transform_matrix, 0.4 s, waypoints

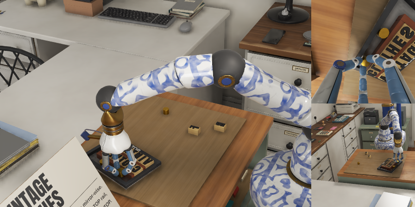R 571 262 52, 0 -1 -100, -26 -97 1, 15, tips 0 -10 146, 16 8 147, -15 9 146. Base. Camera -111 1139 988, 44 -72 -54, -87 -50 -5
matrix: 0.966 -0.260 -0.001 0.571 -0.260 -0.966 -0.015 0.262 0.003 0.014 -1.000 0.052; gripper: 0.015; thumb: 0.000 -0.010 0.146; index: 0.016 0.008 0.147; middle: -0.015 0.009 0.146
base: 0.000 0.000 0.000

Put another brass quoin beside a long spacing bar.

matrix: 0.966 -0.260 -0.002 0.571 -0.260 -0.965 -0.016 0.262 0.002 0.015 -1.000 0.045; gripper: 0.001; thumb: 0.000 -0.009 0.148; index: 0.011 0.010 0.146; middle: -0.013 0.008 0.147
base: 0.001 0.001 0.000
